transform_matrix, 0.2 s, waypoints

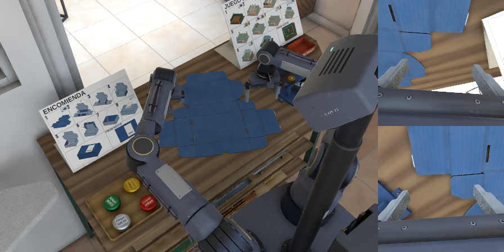R 516 -372 53, 0 0 -100, 48 88 0, 110. L 694 -28 92, 36 -17 -92, 48 87 2, 110. Base. Camera -222 480 1150, 55 -36 -76, -59 -81 -3
right matrix: -0.879 0.477 0.002 0.516 0.477 0.879 -0.001 -0.372 -0.002 0.000 -1.000 0.053; gripper: 0.110
left matrix: -0.798 0.484 0.360 0.694 0.453 0.875 -0.173 -0.028 -0.398 0.025 -0.917 0.092; gripper: 0.110
base: 0.000 0.000 0.000

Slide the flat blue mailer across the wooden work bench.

right matrix: -0.879 0.477 0.001 0.516 0.477 0.879 -0.001 -0.373 -0.002 0.000 -1.000 0.053
left matrix: -0.801 0.477 0.362 0.695 0.438 0.879 -0.189 -0.034 -0.408 0.008 -0.913 0.086
